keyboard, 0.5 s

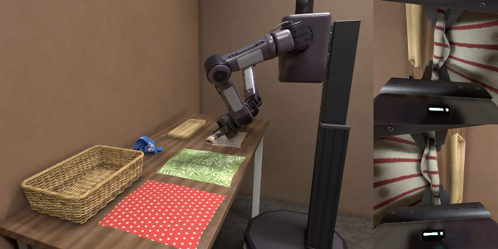R 167 464 1428, -79 58 19, -54 -81 23, 18. L 128 463 1338, -68 58 45, 54 81 -23, 15. Base. Camera 489, -1 29 96, 100 3 0

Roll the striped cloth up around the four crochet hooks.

R> w3 i3 j6 x1 L> a2 s1 i3 j7 x3
